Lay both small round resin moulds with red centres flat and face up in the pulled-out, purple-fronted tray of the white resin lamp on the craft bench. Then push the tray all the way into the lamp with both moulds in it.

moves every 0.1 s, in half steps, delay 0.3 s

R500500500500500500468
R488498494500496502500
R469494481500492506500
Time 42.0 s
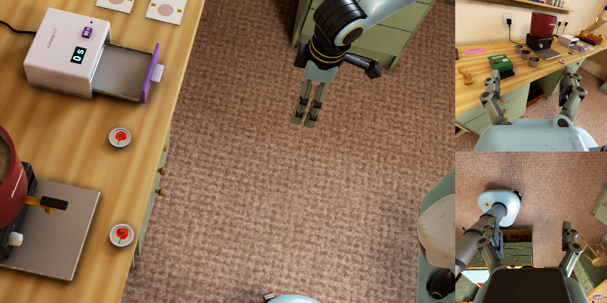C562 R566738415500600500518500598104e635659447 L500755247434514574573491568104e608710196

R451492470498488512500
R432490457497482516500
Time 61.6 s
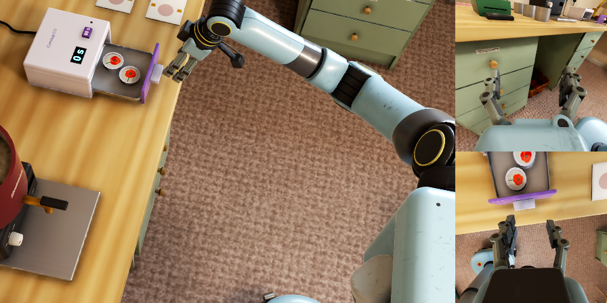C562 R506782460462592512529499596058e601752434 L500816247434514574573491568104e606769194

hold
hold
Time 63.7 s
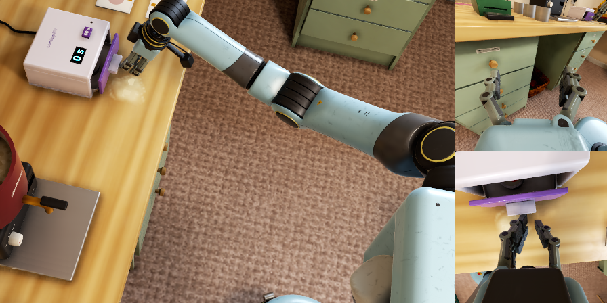C562 R475794466463592510527500596014e563747418 L500816247434514573573491568104e606769194

hold
hold
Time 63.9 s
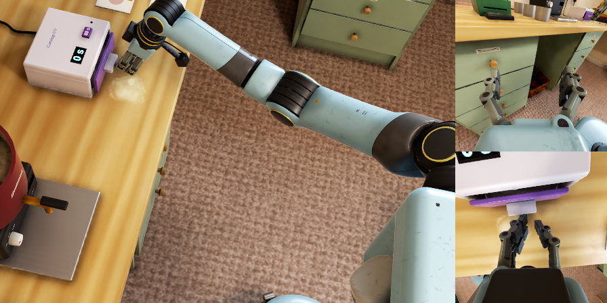C562 R473794467463592510527500596014e562745418 L500816247434514573573491568104e606769194

R520494497500502500540
R542486494500502500540
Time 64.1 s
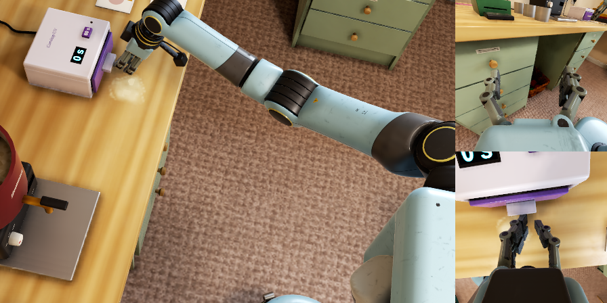C562 R473794467463592511527500596014e562745418 L500816247434514574573491568104e606769194

R560474490500500500540
R564460488500500500540
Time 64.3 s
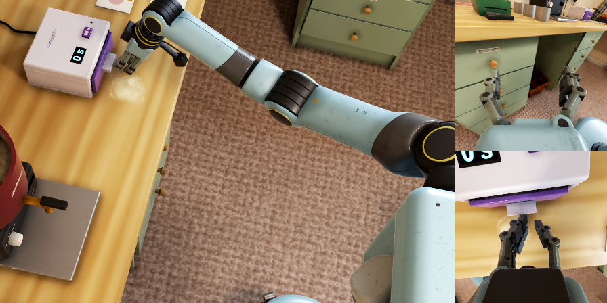C562 R474793466463592511528500596017e563747418 L500816247434514574573491568104e606769194

R560450488498500500540
R552444490498498500540
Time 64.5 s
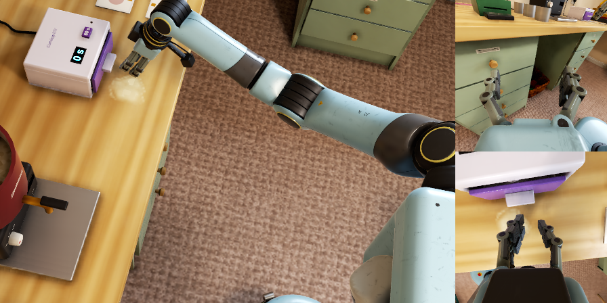C562 R481790465462592511528500596040e571752420 L500816247434514574573491568104e606769194

R540452494498498500536
R528468495
